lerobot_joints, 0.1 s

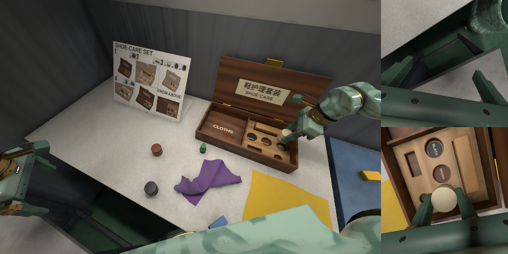R joints 67 94 -80 114 -106 67 -52, 373 -446 899, 17 20 -97, 76 -65 0, 41. L joints 98 85 -100 136 114 -100 3, 328 345 950, 0 0 -100, -98 -19 0, 110. Torso joints 320. Base. Head -12 52. Camera 146 -16 1349, 60 -13 -79, -21 -98 0
{"right_j1.pos": 66.8, "right_j2.pos": 94.4, "right_j3.pos": -79.9, "right_j4.pos": 113.5, "right_j5.pos": -105.9, "right_j6.pos": 67.1, "right_j7.pos": -51.5, "right_grip.pos": 37, "left_j1.pos": 98.0, "left_j2.pos": 84.7, "left_j3.pos": -99.6, "left_j4.pos": 135.6, "left_j5.pos": 114.2, "left_j6.pos": -100.4, "left_j7.pos": 3.1, "left_grip.pos": 100, "t1.pos": 319.7, "forward.pos": 0.0, "left.pos": 0.0, "turn_left.pos": 0.0, "pan.pos": -12.0, "tilt.pos": 52.1}

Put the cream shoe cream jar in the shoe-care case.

{"right_j1.pos": 64.3, "right_j2.pos": 95.2, "right_j3.pos": -82.3, "right_j4.pos": 110.4, "right_j5.pos": -102.3, "right_j6.pos": 62.9, "right_j7.pos": -58.4, "right_grip.pos": 1, "left_j1.pos": 98.0, "left_j2.pos": 84.7, "left_j3.pos": -99.6, "left_j4.pos": 135.5, "left_j5.pos": 114.2, "left_j6.pos": -100.4, "left_j7.pos": 3.1, "left_grip.pos": 100, "t1.pos": 319.7, "forward.pos": 0.0, "left.pos": 0.1, "turn_left.pos": 0.0, "pan.pos": -12.0, "tilt.pos": 52.1}
